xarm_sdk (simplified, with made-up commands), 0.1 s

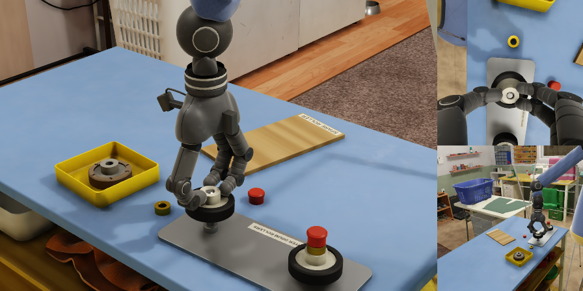R 633 -323 68, 0 0 -100, 98 17 0, 21, tips 0 -24 158, 15 19 160, -15 20 160. Base. Camera 21 -1044 654, 58 66 -47, 74 -67 -2
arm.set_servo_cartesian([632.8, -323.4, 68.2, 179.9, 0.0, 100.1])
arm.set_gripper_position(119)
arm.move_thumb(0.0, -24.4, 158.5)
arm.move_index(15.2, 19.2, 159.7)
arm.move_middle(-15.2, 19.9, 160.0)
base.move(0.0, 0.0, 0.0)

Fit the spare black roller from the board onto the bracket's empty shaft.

arm.set_servo_cartesian([633.6, -324.1, 47.7, 179.6, 0.0, 100.0])
arm.set_gripper_position(37)
arm.move_thumb(0.0, -18.9, 156.8)
arm.move_index(15.2, 14.8, 157.6)
arm.move_middle(-15.2, 14.7, 157.8)
